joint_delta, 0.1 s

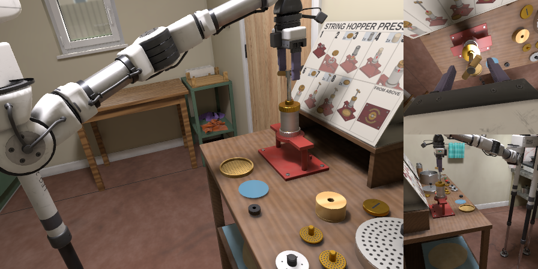R joints -45 107 85 40 83 105 -2, 850 279 285, 0 0 -100, 10 -99 0, 72. Torso joints 672. Base. Camera 593 -474 467, -2 92 -40, 99 -5 -15

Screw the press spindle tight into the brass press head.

R501503507498494498246500 B500500500
